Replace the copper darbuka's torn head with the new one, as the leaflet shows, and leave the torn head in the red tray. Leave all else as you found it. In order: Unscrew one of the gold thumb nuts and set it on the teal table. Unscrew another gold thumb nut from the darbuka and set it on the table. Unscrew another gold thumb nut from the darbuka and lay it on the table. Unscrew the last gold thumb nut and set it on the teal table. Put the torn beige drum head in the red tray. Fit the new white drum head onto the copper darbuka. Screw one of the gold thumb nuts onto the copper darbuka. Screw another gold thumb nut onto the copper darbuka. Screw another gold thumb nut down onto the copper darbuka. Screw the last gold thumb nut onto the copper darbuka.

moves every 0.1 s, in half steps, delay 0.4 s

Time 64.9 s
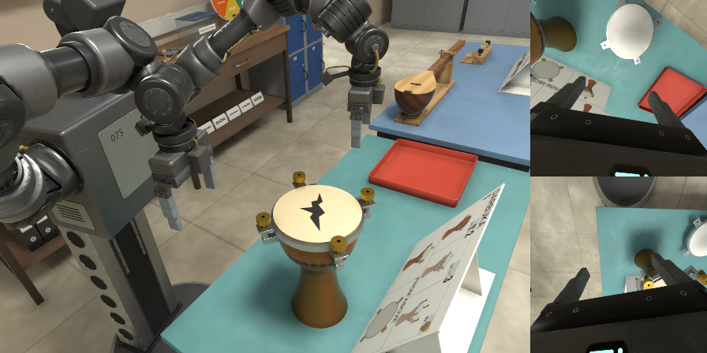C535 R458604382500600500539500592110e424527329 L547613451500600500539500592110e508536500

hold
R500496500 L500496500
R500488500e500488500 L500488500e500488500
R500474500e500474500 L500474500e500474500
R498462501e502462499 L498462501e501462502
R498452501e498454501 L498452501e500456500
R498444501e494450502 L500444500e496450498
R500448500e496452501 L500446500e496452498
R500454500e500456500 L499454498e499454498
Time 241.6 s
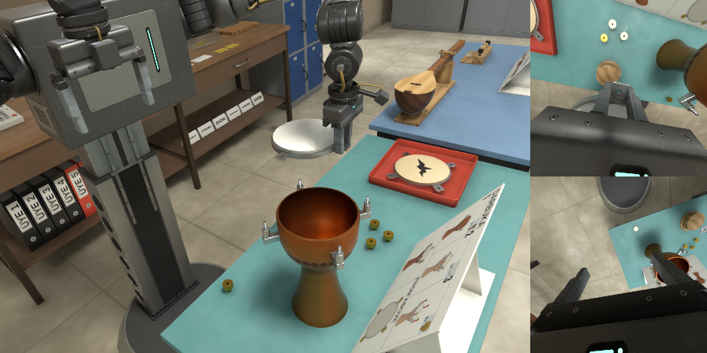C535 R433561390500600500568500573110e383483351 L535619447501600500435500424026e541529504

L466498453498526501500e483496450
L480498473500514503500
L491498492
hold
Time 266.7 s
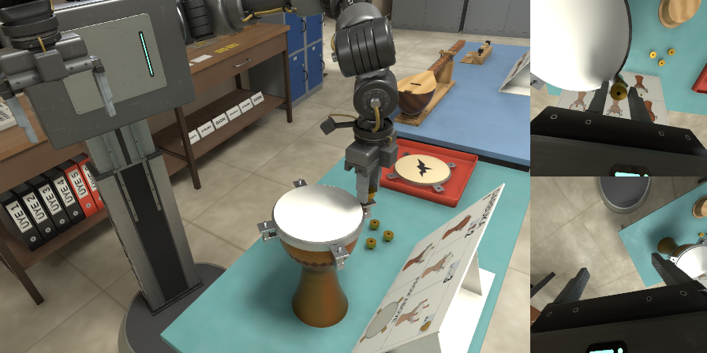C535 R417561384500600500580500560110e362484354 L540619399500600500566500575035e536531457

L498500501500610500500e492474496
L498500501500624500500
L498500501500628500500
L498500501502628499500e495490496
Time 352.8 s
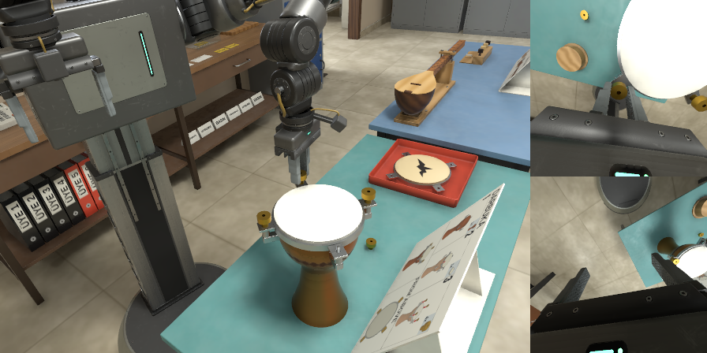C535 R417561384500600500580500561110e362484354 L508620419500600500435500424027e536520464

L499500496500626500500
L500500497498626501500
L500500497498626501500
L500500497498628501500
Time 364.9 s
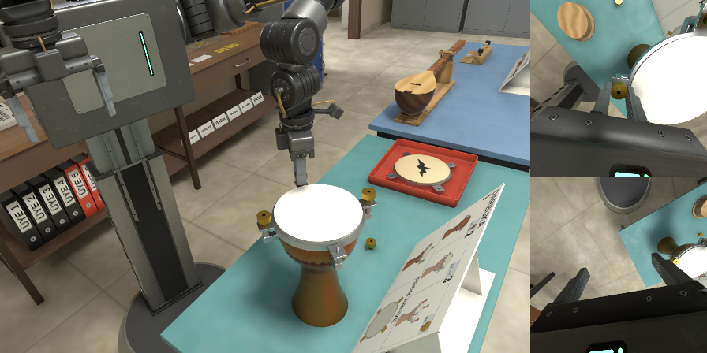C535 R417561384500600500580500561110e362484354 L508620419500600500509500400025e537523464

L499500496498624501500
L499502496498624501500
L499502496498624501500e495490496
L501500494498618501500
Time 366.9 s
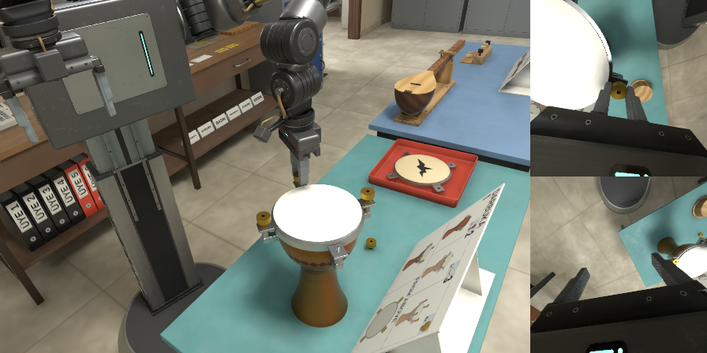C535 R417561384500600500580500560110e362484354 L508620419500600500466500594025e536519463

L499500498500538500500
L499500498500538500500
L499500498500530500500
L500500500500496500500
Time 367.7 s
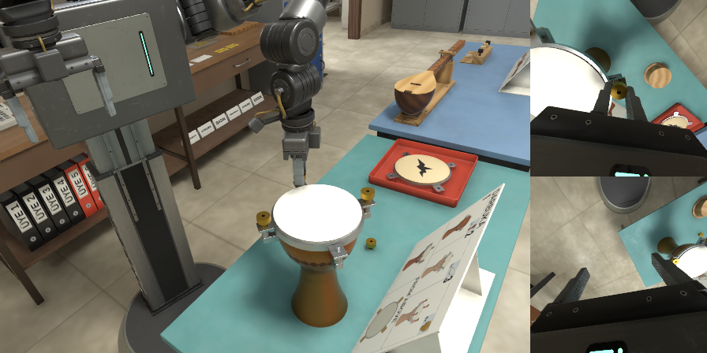C535 R418561384500600500580500560110e362484354 L508620419500600500520500598025e535518463

L500500500500512500500
L500500500500526500500
L500500500500534500500
L500500500500534500500
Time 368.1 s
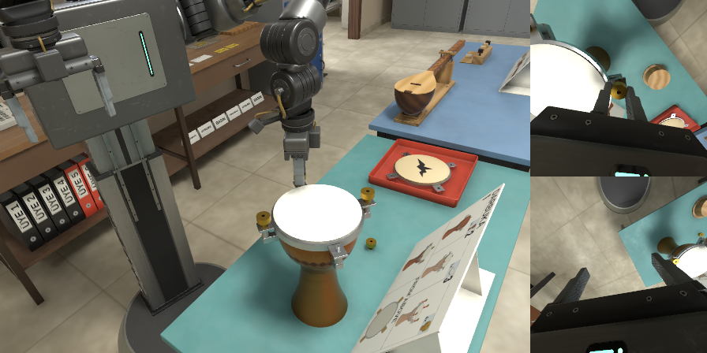C535 R417561384500600500580500560110e362484354 L508620419500600500516500599025e535518463

L500500500500522500500
L500500500500510500500
hold
hold
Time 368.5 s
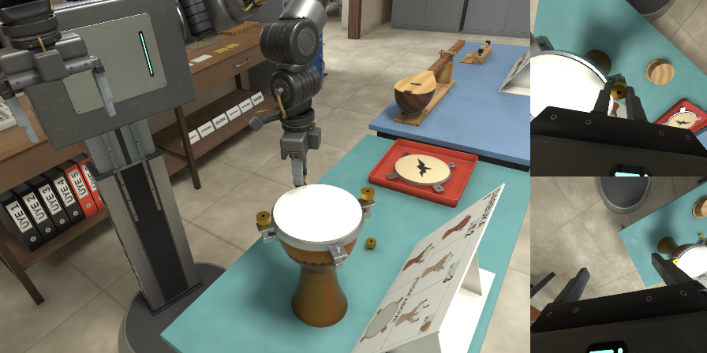C535 R417561384500600500580500560110e362484354 L508620419500600500532500595025e535518463

L500500500500502500519
hold
hold
hold
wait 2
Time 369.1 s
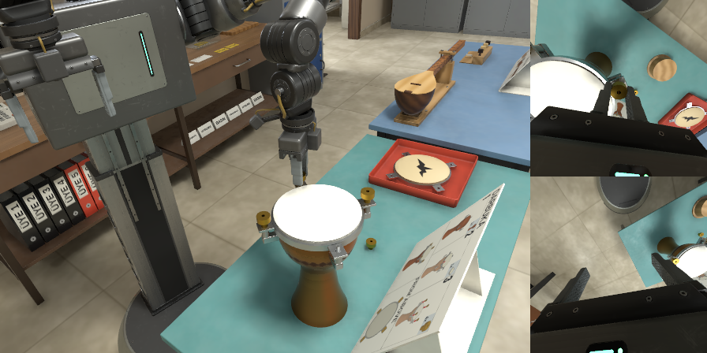C535 R417561384500600500580500560110e362484354 L508620419500600500537500593025e535518463

L498488501
L498466501
L507444502500492500500
L520434507500476500500e496454535
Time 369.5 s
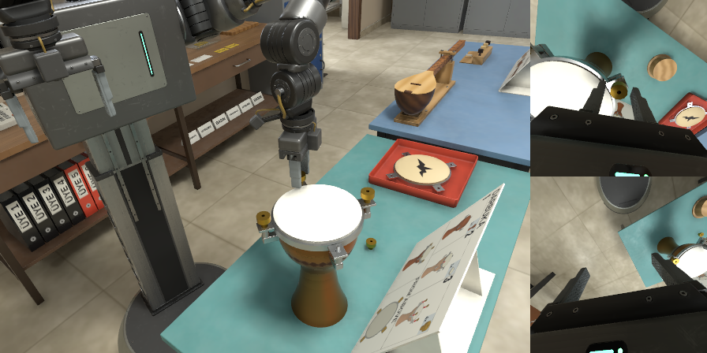C535 R418561384500600500580500560110e362484354 L508620419500600500538500593044e535518463

L542444514500452500500
L563468521500428500500
L578490525500410500500
L583502528500402500500
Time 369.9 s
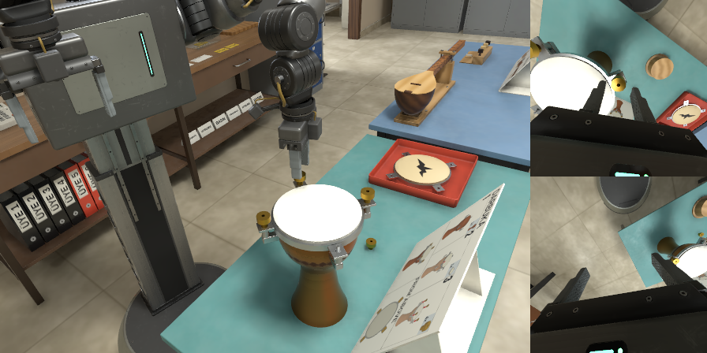C535 R418561384500600500580500560110e362484354 L508614419500600500537500593044e535514465

L579512526500398500500e520520545
L569522523500398500500
L560534521500396500500
L550546518500398500500
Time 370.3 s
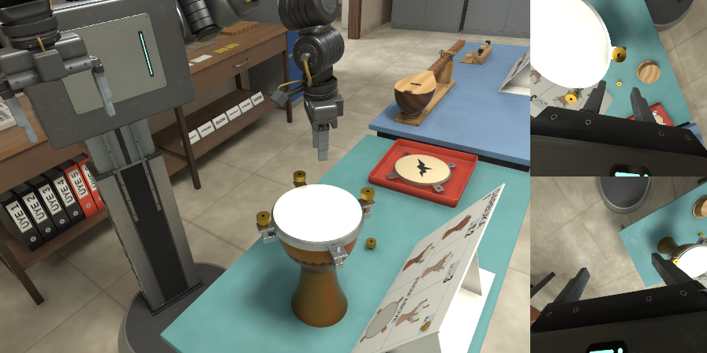C535 R417561384500600500580500560110e362484354 L521607423500600500483500599044e537511476

L545556514502398499500
L539564513500398497500e515546507
L534568512499398498500e512548503
L530574510499396498500
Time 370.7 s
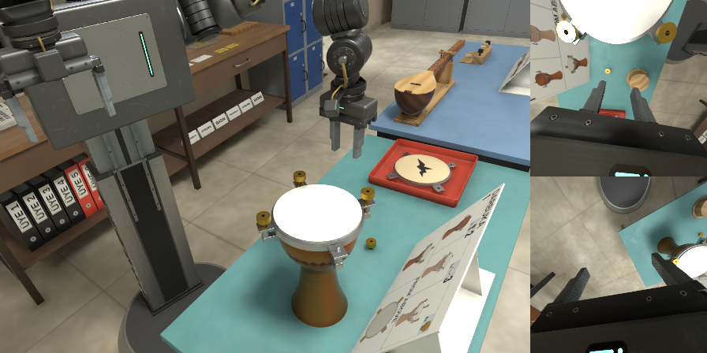C535 R417561384500600500580500560110e362484354 L534611428499600500428500569044e542517483

L527578510500396500500
L523582508500398500500
L520584507499398498500
L519588506499396498500
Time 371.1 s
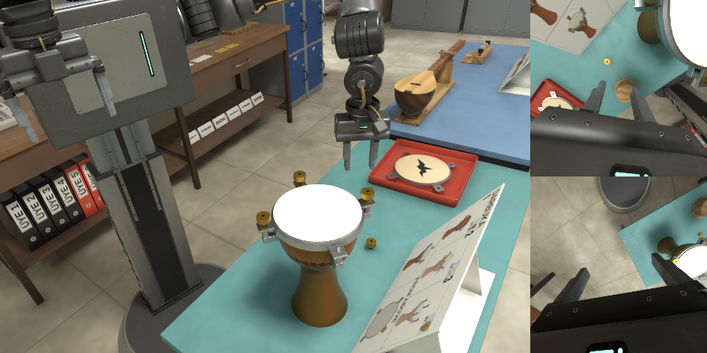C535 R418561384500600500580500560110e362484354 L542623430500600500400500504044e545527485

L519588506499396498500e502564493
L518590507500396500500e497562490
L518590507500398500500
L518592507499398498500
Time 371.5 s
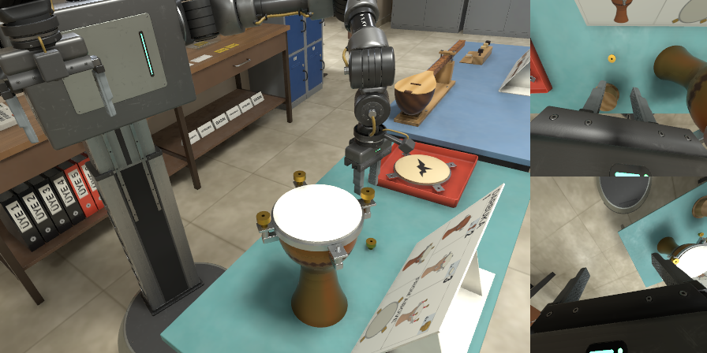C535 R418561384500600500580500560110e362484354 L548642432500600500429500430044e547540485

L518598507499406498500
L514604505499420498500
L510598503500446500500
L503576500499474498500
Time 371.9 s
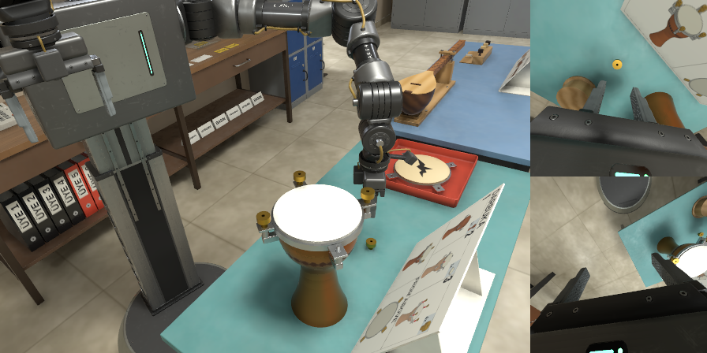C535 R417561384500600500580500560110e362483354 L552660433499600500493500400044e547553483

L502546499
L500518500
L500504500
hold
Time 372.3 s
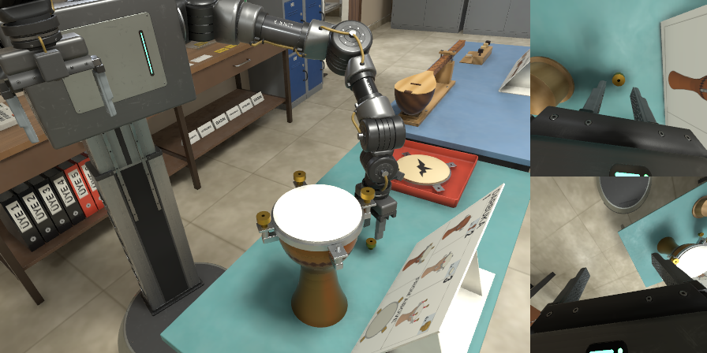C535 R418561384500600500580500560110e362484354 L554681434500600501542501409044e543570480

hold
L499512498500524500500
L497524500500542500500
L497532502501534502500
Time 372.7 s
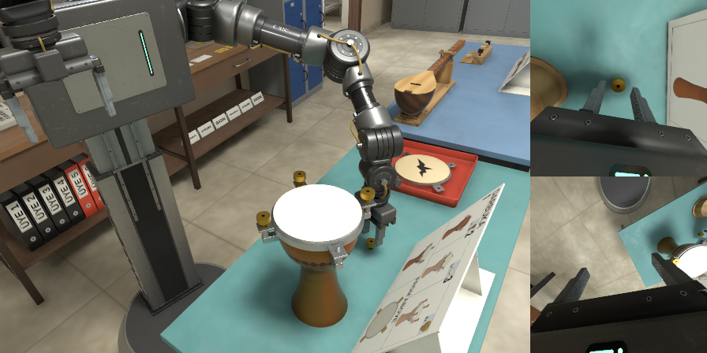C535 R417561384500600500580500560110e362484354 L554685434500600500543500410044e542574479

L498530501500514500476
L500518500
L500508500
hold
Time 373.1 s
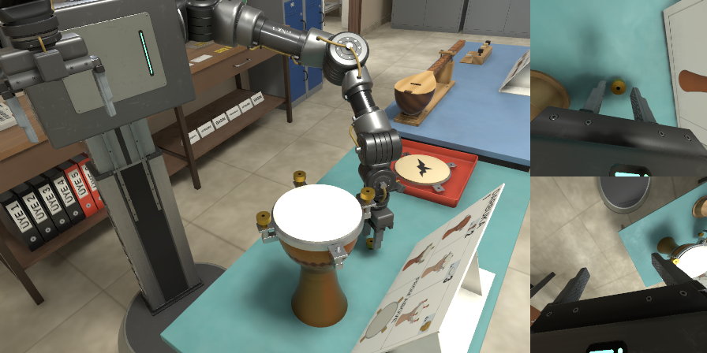C535 R418561384500600500580500560110e362484354 L554688434500600500526500403044e541575477

hold
hold
hold
hold
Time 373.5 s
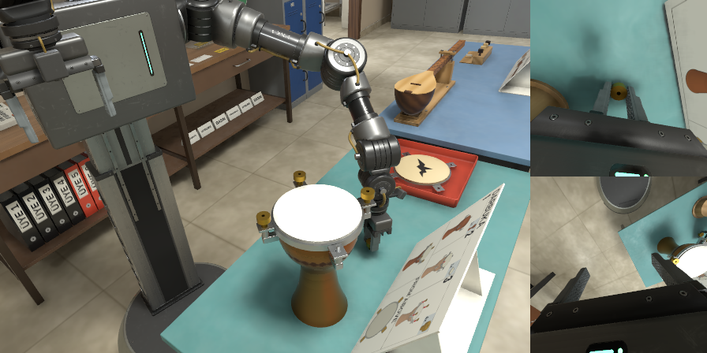C535 R418561384500600500580500560110e362484354 L554691434500600500523500403027e540578476

L500476500
L500450500e518458511
L502414499
L498392501
L498372501
L500366500
L500362500501500502500
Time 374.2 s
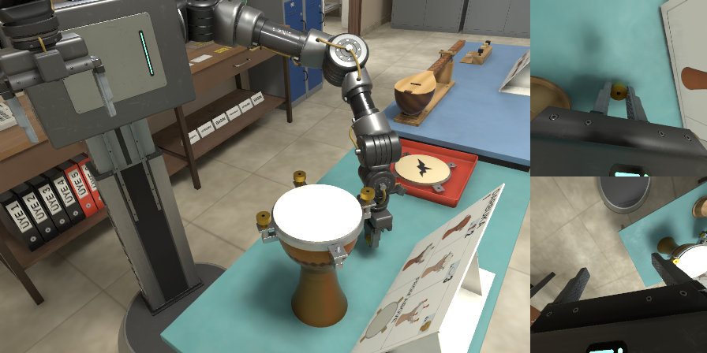C535 R418561384500600500580500560110e362484354 L554687434500600500523500403026e541574477

L499362498e511416524
L498364497501498502500e504416519
L497362492501494502500e501420514
L489364478501480502500e492412493
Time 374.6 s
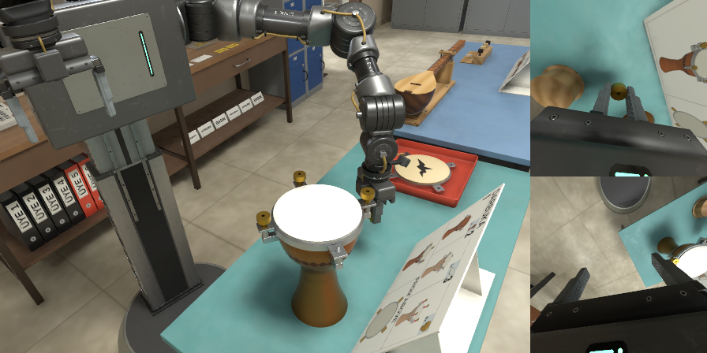C535 R417561384500600500580500560110e362484354 L554663434501600499523499403026e546559485

L482370461501464502500e484402472
L470388435501440502500e476412443
L460408415501422502500e467426422
L451434397503406500500e460442405
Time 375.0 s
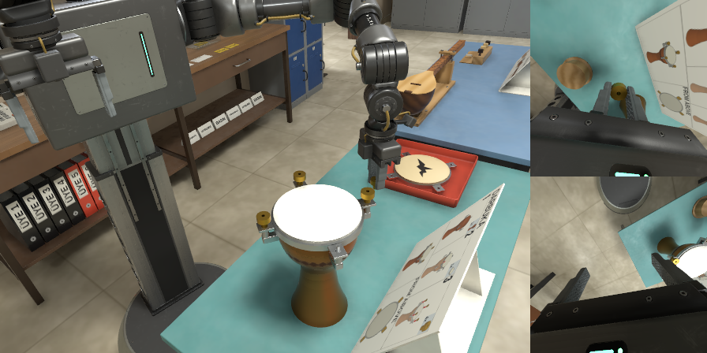C535 R418561384500600500580500560110e362484354 L554635434500600499525499403026e548542490

L449458391500400500500e457466398
L448480392500398500500e453482396
L448490392500398500500e451496400
L448496392500398500500e444502397
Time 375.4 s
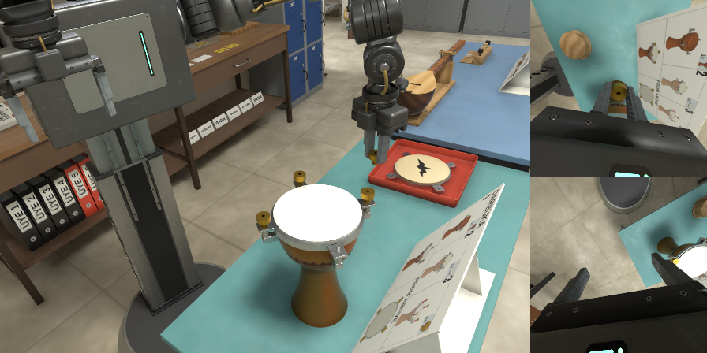C535 R418561384500600500580500560110e362484354 L549615425500600499553500415026e544525480

L447500390499396498500e437510397
L447500390499396498500e427512397
L448500392497398500500e420518402
L454502404497408500500
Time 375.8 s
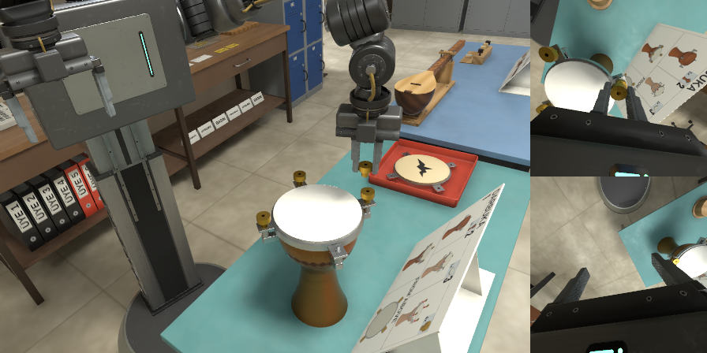C535 R418561384500600500580500560110e362484354 L538607401500600501597500477026e534520459

L462508421500424500500
L475518449500448500500
L487528472499474498500
L498522491499490498500
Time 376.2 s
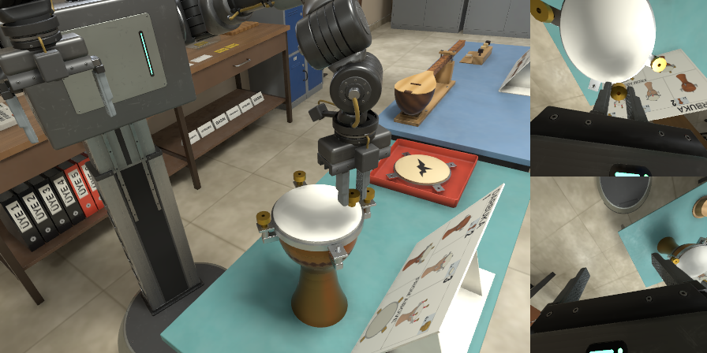C535 R418561384500600500580500560110e362484354 L527607378500600500588500548026e519522438

hold
hold
hold
hold
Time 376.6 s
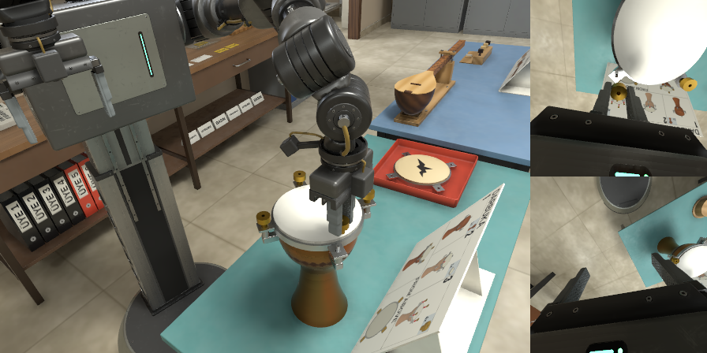C535 R417561383500600500580500560110e362484354 L521610367500600501563500578026e507530426

L498502501
L497506502
L496508501
L496510501
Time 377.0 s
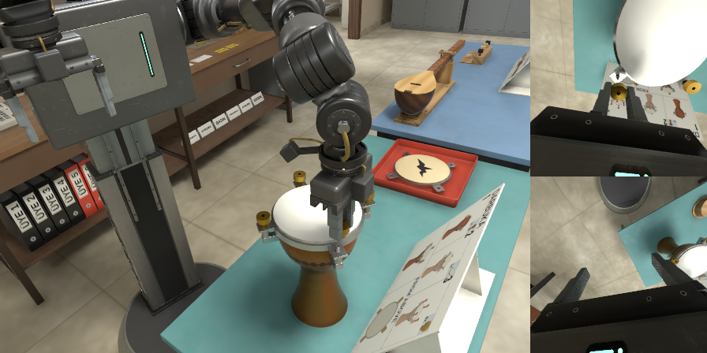C535 R418561384500600500580500560110e362484354 L521611367500600500562500578026e507531426

L494510499
L496512501
L497510500
L498512501
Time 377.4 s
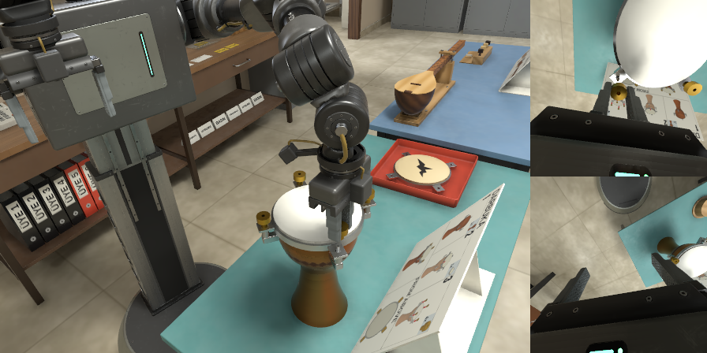C535 R418561384500600500580500560110e362484354 L521612367500600500562500578026e507531426

L500512500
L501512502
L500512500
L498512501
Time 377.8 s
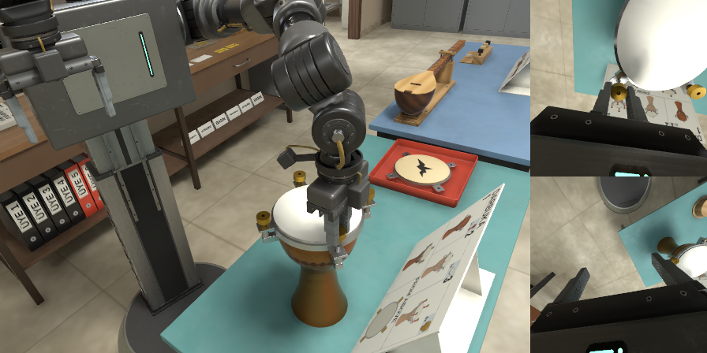C535 R417561384500600500580500560110e362484354 L520614367500600500562500578026e508533426

L498512501
L500510500
L500508500
hold
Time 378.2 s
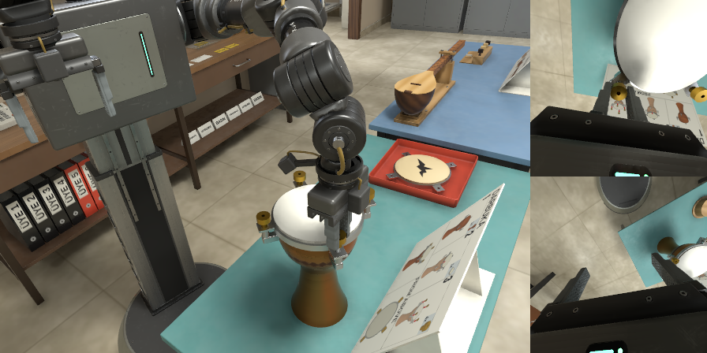C535 R417561384500600500580500560110e362484354 L520617367500600500562500578026e508534426

hold
L500500500
hold
hold
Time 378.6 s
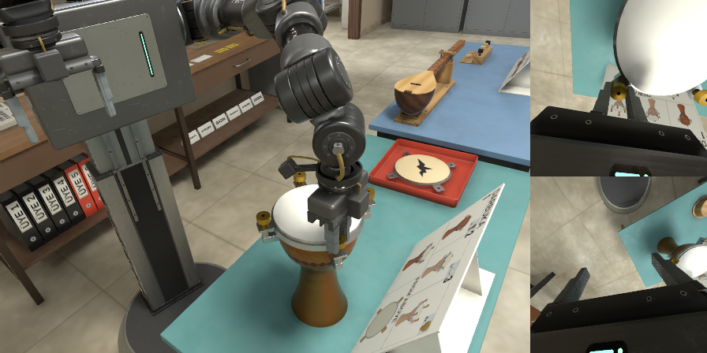C535 R418561384500600500580500560110e362484354 L520619367500600500562500578026e508536425

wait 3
L500500500500550500500
L500500500500598500500
L500500500500624500500
L498500501500626500500
L498500501500624500500e498486501
L500500500500624500500e501496502
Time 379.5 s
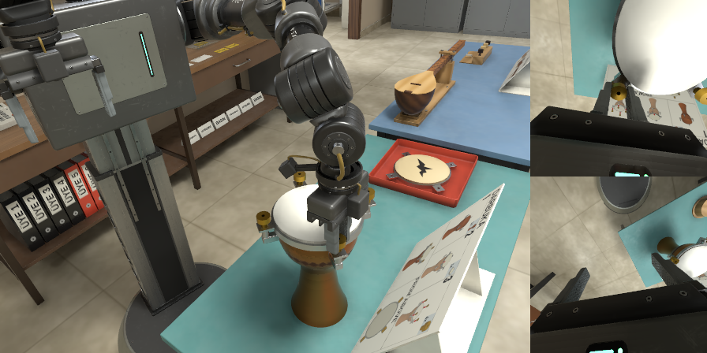C535 R417561384500600500580500560110e362484354 L520619367500600500571500571025e508535425

L501500502500626500500e499500498
L501500502502626499500e500502500
L501500502502626499500e500502500
L501500502502626499500
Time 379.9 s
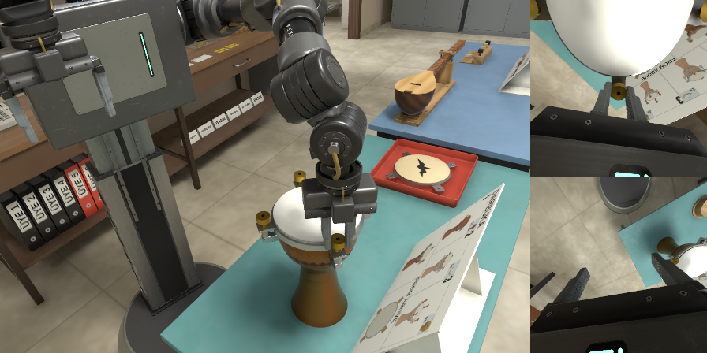C535 R417561384500600500580500560110e362484354 L520619367500600500600500492025e508531426

L501500502502626499500e496500498
L501500502500626500500e499504498
L500500500500626500500e499502498
L500500500500626500500e499502498
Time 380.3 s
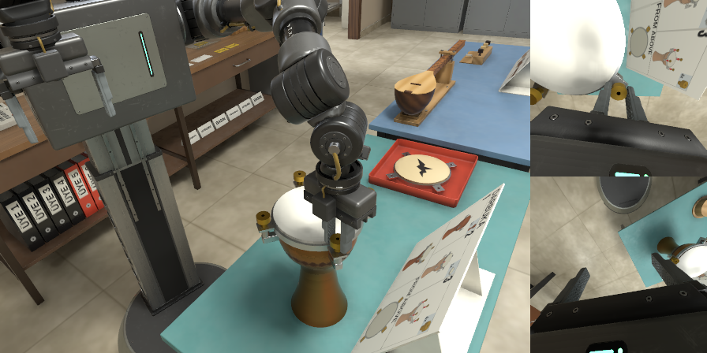C535 R417561384500600500580500560110e362484354 L520619367500600500557500418025e508531426

L500500500500628500500e499502498
L500500500500628500500e500500500
L500500500500626500500e501500502
L500500500500626500500e501500502
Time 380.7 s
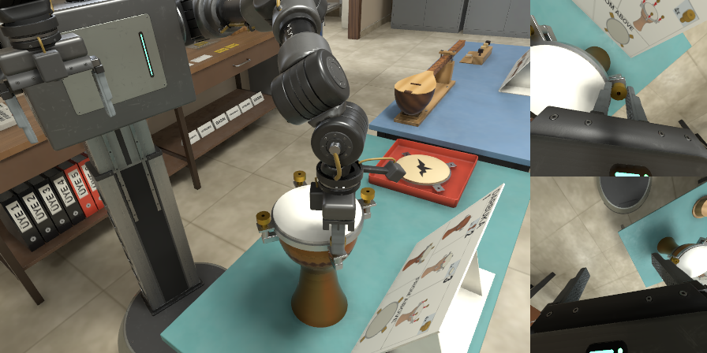C535 R417561384500600500580500560110e362484354 L520619367500600500473500404025e508531426

L500500500500626500500e501500502
L500500500499626498500e500498500
L500500500499626498500e500498500
L500500500500626500500e500500500
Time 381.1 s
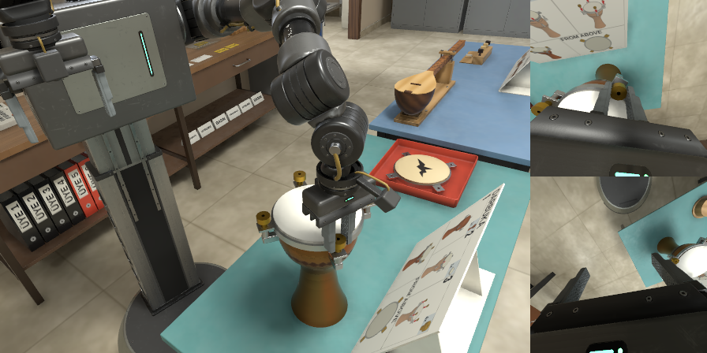C535 R417561384500600500580500560110e362484354 L520619367500600500413500450025e508531426

L500500500500626500500e500500500
L500500500500618500510
L500500500500578500500
L500500500500532500500
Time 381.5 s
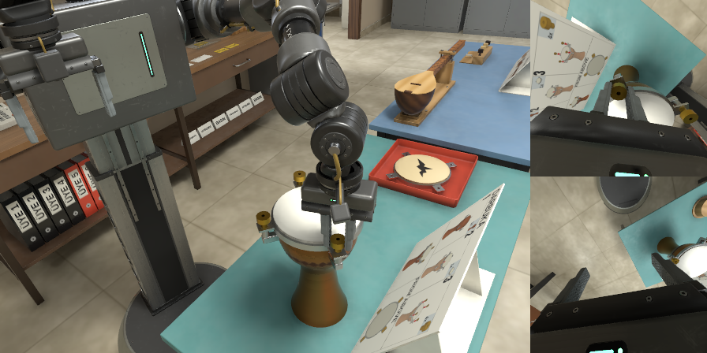C535 R418561384500600500580500560110e362484354 L520619367500600500407500536025e507531426

hold
L500500500500492500500
L501500502499452498500
L500500500499406498500
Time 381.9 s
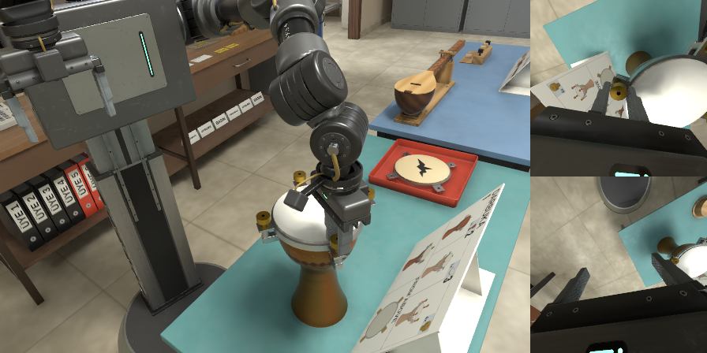C535 R417561384500600500580500560110e362484354 L520619367500600500467500595036e507530426

L500498500500378500500
L498500501501372502500
L500500503500374500500
L498502501500376500500e503510500
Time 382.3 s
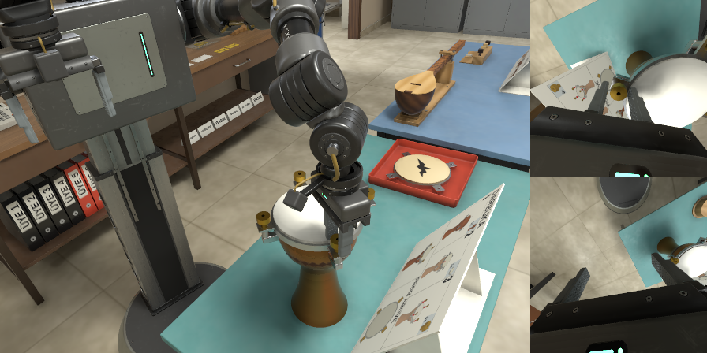C535 R418561384500600500580500560110e362484354 L520620367500600500466500594035e507530426

L500500500500376500500e500500500
L500498500500374500500e501496502
L498498501500372500500e500500500
L500500500500372500500e500500500
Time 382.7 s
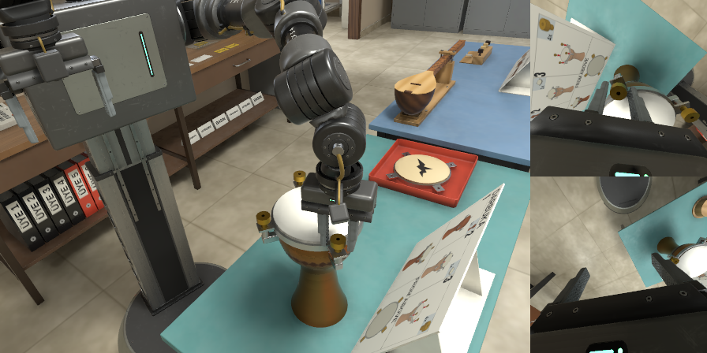C535 R417561384500600500580500560110e362484354 L520619367500600500404500527035e508536425

L500500500500374500500e500500500
L500500500500374500500e500500500
L498500501500374500500e500500500
L500500500500374500500e500500500
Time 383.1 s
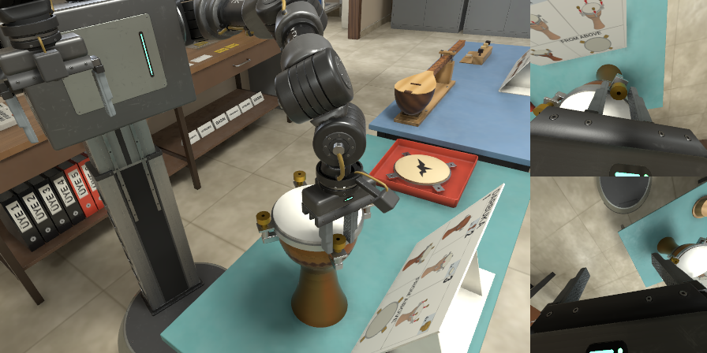C535 R417561384500600500580500560110e362484354 L520619367500600500417500444035e508536426

L500500500500374500500e500500500
L500500500500374500500e500500500
L500500500500374500500e500500500
L500500500500374500500e500500500
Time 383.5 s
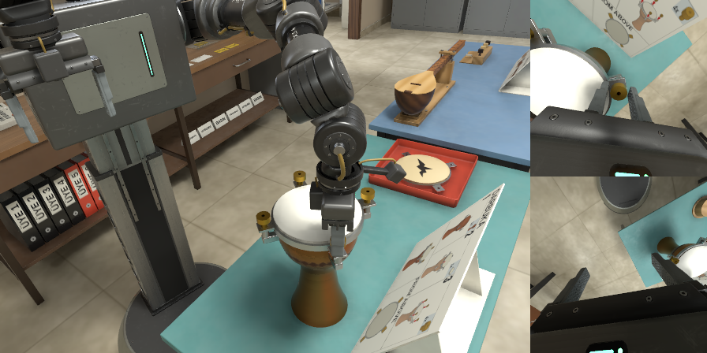C535 R418561384500600500580500560110e362484354 L520619367500600500492500400035e508536425

L500498500500374500500e500500500
L498498501500374500500e500502500
L498500501500374500500e500502500
L501500502500374500500e501496502
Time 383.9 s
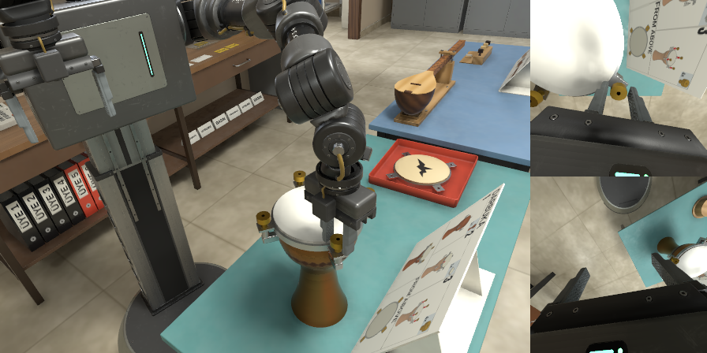C535 R417561384500600500580500560110e362484354 L520619367500600500572500430035e508536426

L501500502500374500500e501496502
L500500500500382500500
L500500500500422500500
hold
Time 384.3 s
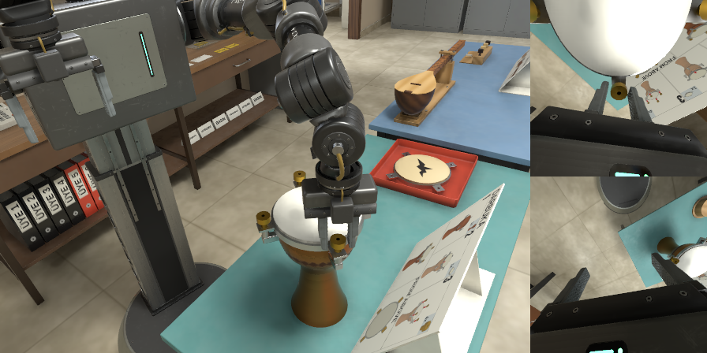C535 R417561384500600500580500560110e362484354 L520619367500600500599500511035e508536425

hold
L500498500500500500500
hold
hold
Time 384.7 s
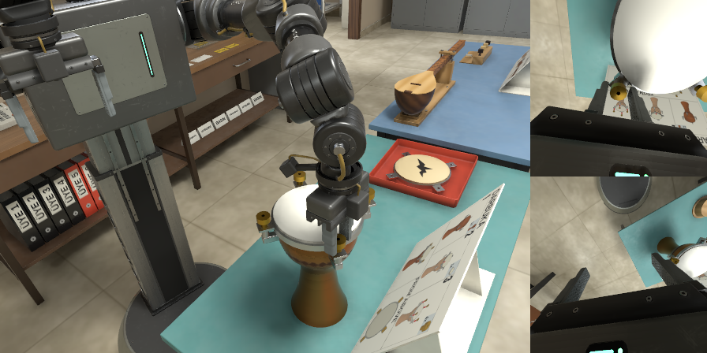C535 R417561384500600500580500560110e362484354 L520619367500600500564500577035e508537425

L498500501500500500485
hold
hold
hold
hold
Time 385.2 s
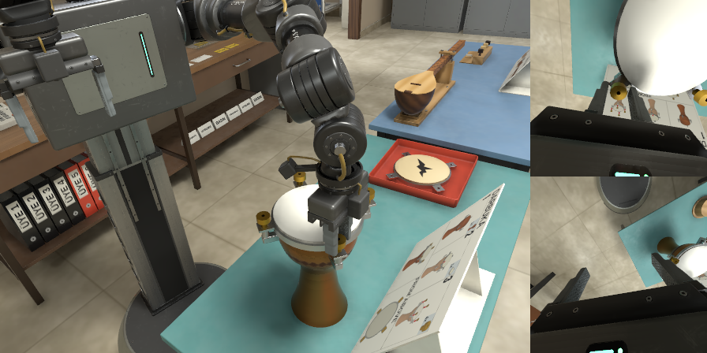C535 R417561384500600500580500560110e362484354 L520619367500600500562500578035e508537425

hold
L500500500500528500500
L500500500500574500500
L500500500500610500500
L500500500500624500500e498470504
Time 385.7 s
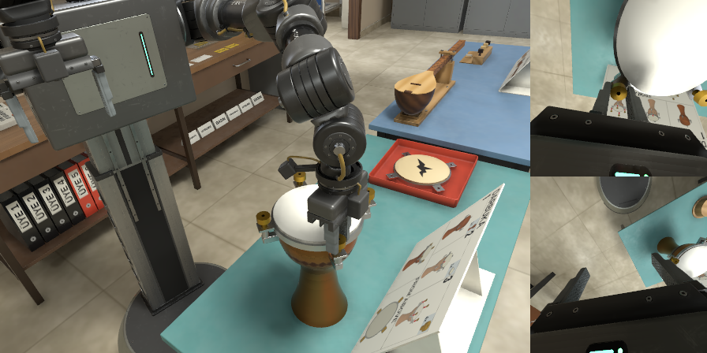C535 R417561384500600500580500560110e362484354 L520619367500600500562500579027e508537425

L500500500500626500500
L500500500500626500500e500484503
L500500500500626500500e500498500
L500500500500624500500e499500498
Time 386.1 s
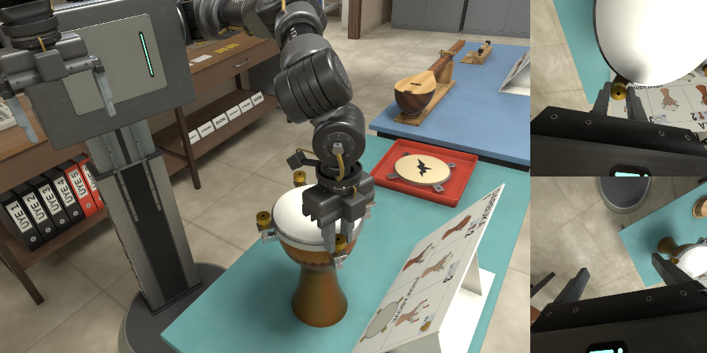C535 R417561384500600500580500560110e362484354 L520619367500600500589500545027e508535426

L500500500500626500500e500500500
L500500500500628500500e500500500
L500500500500628500500e500502500
L498500501500626500500e499502498
